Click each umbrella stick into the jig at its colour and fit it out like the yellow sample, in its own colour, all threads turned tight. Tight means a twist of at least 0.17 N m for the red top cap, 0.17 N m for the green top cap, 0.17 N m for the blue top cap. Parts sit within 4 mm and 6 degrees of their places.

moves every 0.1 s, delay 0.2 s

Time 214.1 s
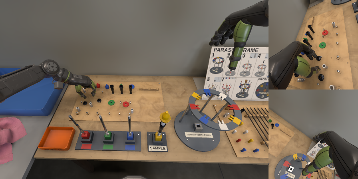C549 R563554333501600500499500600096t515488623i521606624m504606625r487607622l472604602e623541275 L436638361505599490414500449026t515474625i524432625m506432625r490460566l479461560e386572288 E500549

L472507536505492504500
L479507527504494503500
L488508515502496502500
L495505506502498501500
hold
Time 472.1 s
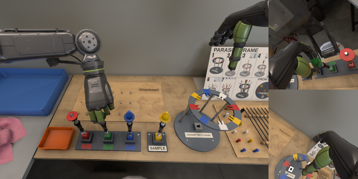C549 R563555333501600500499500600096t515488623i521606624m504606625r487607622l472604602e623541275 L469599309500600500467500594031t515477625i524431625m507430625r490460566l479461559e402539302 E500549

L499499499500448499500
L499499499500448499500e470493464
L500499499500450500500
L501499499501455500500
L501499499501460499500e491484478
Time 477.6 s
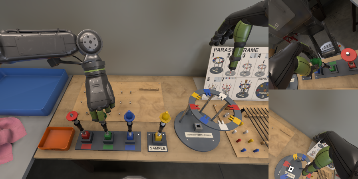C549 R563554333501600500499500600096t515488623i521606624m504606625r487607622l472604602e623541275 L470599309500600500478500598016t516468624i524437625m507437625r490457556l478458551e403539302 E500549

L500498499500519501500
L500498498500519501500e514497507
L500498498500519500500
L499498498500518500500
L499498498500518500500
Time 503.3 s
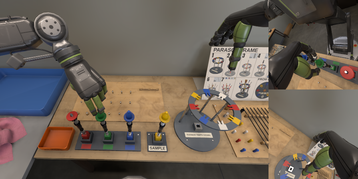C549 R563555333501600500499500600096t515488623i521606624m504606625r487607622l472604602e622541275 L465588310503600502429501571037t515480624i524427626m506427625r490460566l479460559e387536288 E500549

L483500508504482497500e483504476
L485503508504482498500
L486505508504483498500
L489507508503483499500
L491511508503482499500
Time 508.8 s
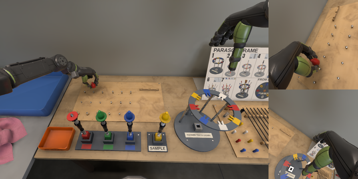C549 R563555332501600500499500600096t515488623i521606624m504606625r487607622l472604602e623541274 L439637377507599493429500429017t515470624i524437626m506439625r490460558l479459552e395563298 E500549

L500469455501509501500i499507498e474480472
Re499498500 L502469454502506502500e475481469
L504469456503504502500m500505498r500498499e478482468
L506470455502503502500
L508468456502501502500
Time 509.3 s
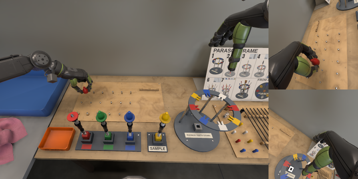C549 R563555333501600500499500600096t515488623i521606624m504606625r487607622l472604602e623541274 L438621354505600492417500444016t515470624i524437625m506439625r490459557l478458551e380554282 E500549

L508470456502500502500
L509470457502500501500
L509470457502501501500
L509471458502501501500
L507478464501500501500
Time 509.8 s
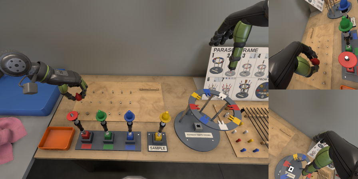C549 R563554333501600500499500600096t515488623i521606624m504606625r487607622l472604602e623540275 L442605331502600497416500446016t516470624i524437625m507439625r490457556l478458551e371548265 E500549

L505485473
L502493485500500501500
L501497495t500489497i499506498m499504498
Lt500491498m499503499
hold
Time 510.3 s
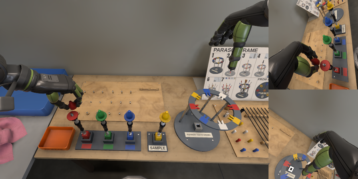C549 R563554333501600500499500600096t515488623i521606624m504606625r487607622l472604602e623540275 L445595315500600500416500446016t516470624i524437625m507439625r490457556l478458551e368549255 E500549

Lm500503499
Li499505499
L500499498
L501499498
hold
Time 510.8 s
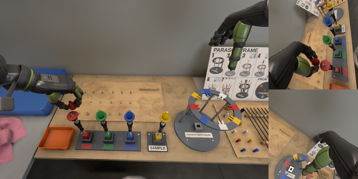C549 R563555333501600500499500600096t515488623i521606624m504606625r487607622l472604602e623540275 L446595315500600499416499447017t515470624i524437625m506439625r490457556l478458551e368549255 E500549

hold
hold
L500499498
L499499495
L498499493500500499500
L498499493
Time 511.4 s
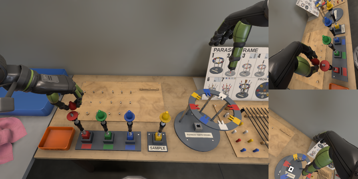C549 R563555333501600500499500600096t515488623i521606624m504606625r487607622l472604602e623540275 L446595314500600499415499447017t515470624i524437626m506438625r490457556l478458551e368549255 E500549

L499500494
L499500494
L499499493
L499499493
L499500494
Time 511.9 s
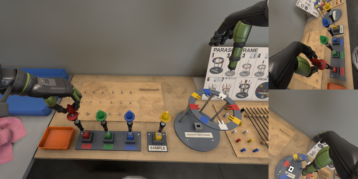C549 R563554333501600500499500600096t515488623i521606624m504606625r487607622l472604602e623540275 L445595311501600499415500447017t515470624i524437626m506438625r490457556l478458551e367550252 E500549

L499502496
L500504498
L500505499
L500505499
L500505499
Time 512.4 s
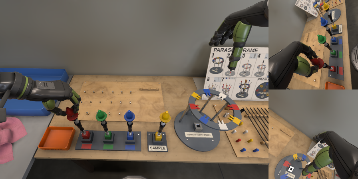C549 R563554333501600500499500600096t515488623i521606624m504606625r487607622l472604602e623540275 L445597310501600499415500447017t515470624i524437626m506438625r490457556l478458551e367551250 E500549

L500505499
hold
L500499499t501490497i499507498m500504499
Lt502489497
hold
hold
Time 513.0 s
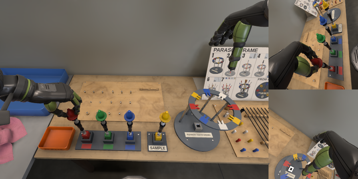C549 R563555333501600500499500600096t515488623i521606624m504606625r487607622l472604602e623540275 L444599310501600499415500447017t515470624i524437626m506439625r490457556l478458551e366552249 E500549

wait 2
L500500499t501491498i499506498m500503499
L500501499500501500500
L500501499500506500500
L500501499500513500500t501490497
L500501499500527500500t501488497i499507498m500504499
L500501499500541500500t501487496i499508497m500505498
L500501499500549500500
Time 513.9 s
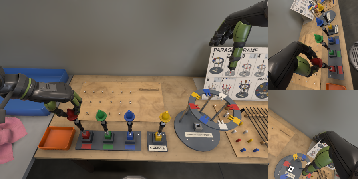C549 R563554333501600500499500600096t515488623i521606624m504606625r487607622l472604602e623540275 L444599310501600499409500459016t516470624i524437625m506439625r490457556l478458551e367552251 E500549

L501500499500551500500t500487496m500504498
L501499499500553500500e518491545
L501499499500554500500
L501499499500553500500e525491544
L501499498500552500500
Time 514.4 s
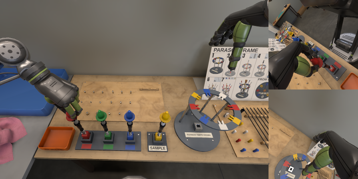C549 R563555333501600500499500600096t515488623i521606624m504606625r487607622l472604602e623540275 L445599309500600500412500547016t516469624i524437625m506439625r490457556l478458551e373548269 E500549

L501499498500553500500
L501499498500552500500t500489497i499507498m500503499e529495534
L501499499500552500500t500488497i499508498m500504499
L501499499500551500500e528483524
L501499498500552500500e529467518
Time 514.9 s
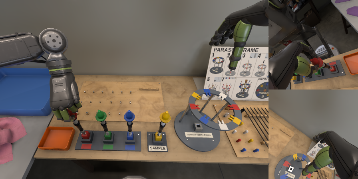C549 R563554333501600500499500600096t515488623i521606624m504606625r487607622l472604602e623540274 L445598309500600499490501599016t516469624i524437625m506439625r490457556l478458551e386545289 E500549

L500499498501552500500t499490497e528461512
L499499498501552500500t499488496e523473508
L499500498500551500500t499489497i498507498e516482505
L499500498500533500500t500495499i499503499m500502499
L499499499500512500500t501501500i500499500m500499500
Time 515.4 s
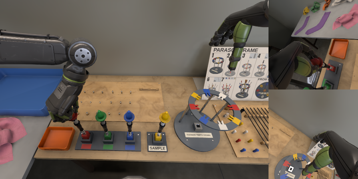C549 R563555333501600500499500600096t515488623i521606624m504606625r487607622l472604602e623540274 L445599309500600500576500565016t515469624i524437625m507439625r490457556l478458551e400532298 E500549

Lt500503500i501497500m500497500
Lt500504500i501495500m500495500
Lt500505500i500495500m500492500r500501504l501502502
Lt500503500m500495500l500501503
Lt499501500i499499500r500502507l501502506
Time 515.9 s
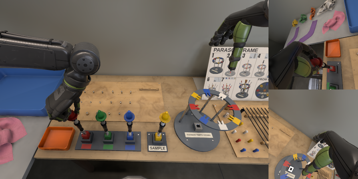C549 R563555333501600500499500600096t515488623i521606624m504606625r487607622l472604602e623540274 L445599309500600500587500549024t516473624i525433625m507435625r490457556l478458551e402530298 E500549

Ll500501504
Lr500499503
L499500499r500500502l500500502
Lr500500502
Lr500501502l500500502
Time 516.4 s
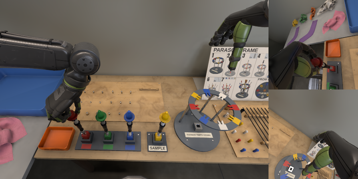C549 R563555333501600500499500600096t515488623i521606624m504606625r487607622l472604602e623540274 L445599308500600500587500549029t515475624i524431625m507431625r490459563l478460557e402530298 E500549

hold
hold
L499496500500476500500l501501501e497498497
L498494501500451500500e491499493
L498496501500442500500e485503490
L499498500500441500500e479505486
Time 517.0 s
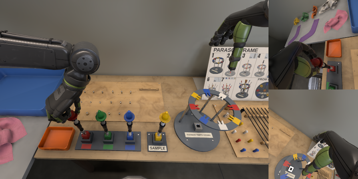C549 R563555333501600500499500600096t515488623i521606624m504606625r487607622l472604602e623540274 L445598309500600500580500560029t515475624i524431625m507431625r490460566l478461559e401529298 E500549

L499499499501441500500
L499499499501441500500e471507475
L499499499500442499500
L499499500500441499500
L499499499500441500500
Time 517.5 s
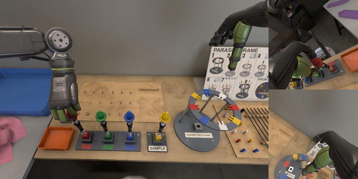C549 R563555333501600500499500600096t515488623i521606624m504606625r487607622l472604602e623540274 L445598309500600500483500598029t515475624i524431625m507431625r490460566l479461560e390532289 E500549

L499500499500442500500
L499500499500441500500
L499500499500441500500
L500499498501447500500
L501499498500451500500
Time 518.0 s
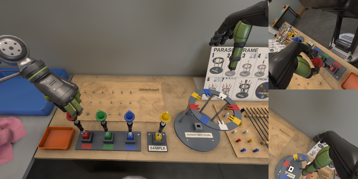C549 R563554333501600500499500600096t515488623i521606624m504606625r487607622l472604602e623540274 L444598310500600499404500529029t515475624i524431625m507431625r490460566l479461560e373540266 E500549

L501499499500460499500t500495500i500505500m500505500
L501498500500474499500
L500499500500486500500i500505500m500505500
L500499499500493500500t500496500i500505500m500505500
L500499499500500500500t500501500i500501500m500505500
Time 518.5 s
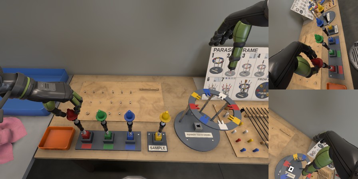C549 R563554333501600500499500600096t515488623i521606624m504606625r487607622l472604602e623540275 L444598310501600500412501452022t515472624i524434625m507435625r490460566l479461560e367548250 E500549

L500499499500508500500t500499500i500502500m500501500
L500500499500519501500t501494499i499504499m500502499l500500499
L500500499500533501500t501487497i499506498m500503498r500500497l500500498e504495520
L501500498500544500500t501489497l501500497
L501500498500550499500t500489497i499507498m499504498r500500497
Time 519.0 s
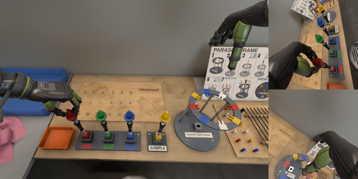C549 R563554333501600500499500600096t515488623i521606624m504606625r487607622l472604602e623540275 L444598310500600500409500459019t515472625i524436626m507438625r490460566l479461560e367548251 E500549

L501499499500552500500r500500497l501499497
L501499499500553500500t500489497i499508498r500500497
L501499499500552500500t500490497m500504499r500500497l500500498e523491544
L501498498501551500500t500489497r500500497l500500498
L500498498501553500500e528491539
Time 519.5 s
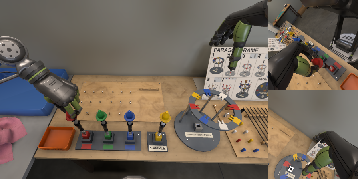C549 R563554333501600500499500600096t515488623i521606624m504606625r487607622l472604602e623540275 L444598309500600499411500546017t515470624i524436626m506439625r490460561l479460555e374543271 E500549

L500499499500552500500t500490497r500499498l500499498e530487535
L500499499500551501500
L500499498500551501500e527493526
L500499498500552500500r499499499l500499499e526491522
L500499499500552500500e526483517
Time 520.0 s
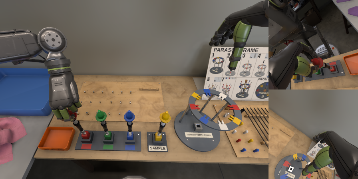C549 R563554333501600500499500600096t515488623i521606624m504606625r487607622l472604602e623540274 L445598309500600500487500599017t515470624i524436626m506439625r491459558l479460552e388539290 E500549

L500499499500552500500e522479511
L499498498500552500500r500499499l500499499e519478506
L499498498500546500500t500493498i499505499m500502499
L500499499500526500500t500498500i500501500m500501500r500500501l500501500
Lt500501500i500499500m500498500r500501501l500501501
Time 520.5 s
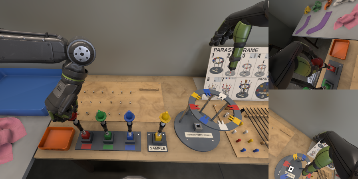C549 R563555333501600500499500600096t515488623i521606624m504606625r487607622l472604602e623540274 L444598309500600500574500567017t515470624i524436626m506439625r490458557l478459551e400530297 E500549

L499499499t500504500i500497500m500496500
Lt500505500i500494500m500492500r500500501
Lt500505500r500501504l501502503
Lt500502500i500498499l501501505
L499499499500492500500
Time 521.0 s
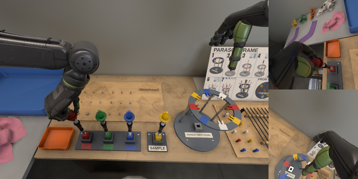C549 R563555333501600500499500600096t515488623i521606624m504606625r487607622l472604602e623540274 L444598309500600500588500548025t515474624i524433626m506435625r490459557l478459552e401529298 E500549

L499499500500470500500r500500502l501501503e497501498
L499499502500450500500r500500502l501501503
L499499502500442500500r500500502l500500502e485504490
L499499500500441500500r500500502
L499499499501441500500r500500502l500500501e474504479
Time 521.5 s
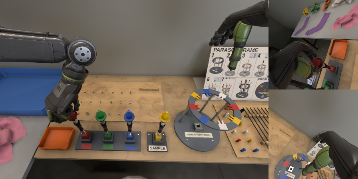C549 R563555333501600500499500600096t515488623i521606624m504606625r487607622l472604602e622540275 L444598309500600500562500578030t515476624i524431625m506431625r490460563l479461558e399530297 E500549

L498499499501441500500r500500502
L499499499500441500500
L499499499500441499500r500500501
L499499499501441500500
L499500499500441500500
